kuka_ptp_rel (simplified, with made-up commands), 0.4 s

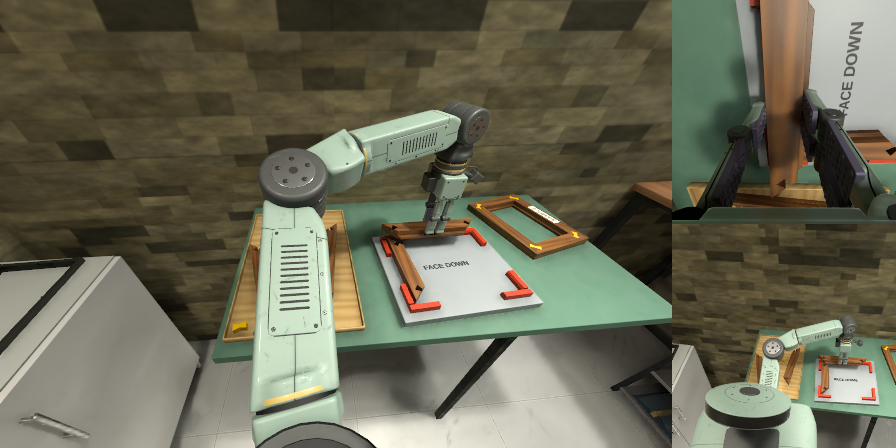R joints -3 112 90 77 69 95 19, 685 -352 97, 0 1 -100, -100 8 0, 33. Torso joints 618. Base. Camera 240 -17 489, 77 -15 -62, -19 -98 0

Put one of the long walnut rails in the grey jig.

PTP_REL {A1 2.58, A2 -1.08, A3 1.24, A4 -2.06, A5 0.62, A6 -0.67, A7 -1.43}
GRIP(24.8)
